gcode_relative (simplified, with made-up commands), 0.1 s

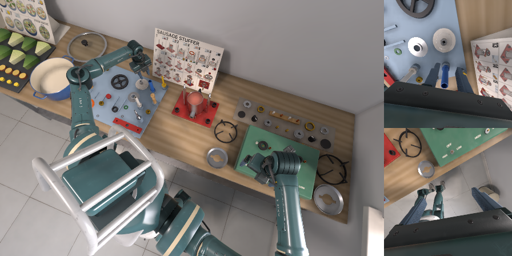R 355 -323 384, 0 0 -100, 0 -100 0, 110. L 535 452 141, 0 -1 -100, 97 -26 0, 38. Base. Camera 135 -178 1081, 30 20 -93, 60 -80 2

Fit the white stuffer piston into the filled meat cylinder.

T2 G91 G1 X-2.5 Y13.2 Z-13.7
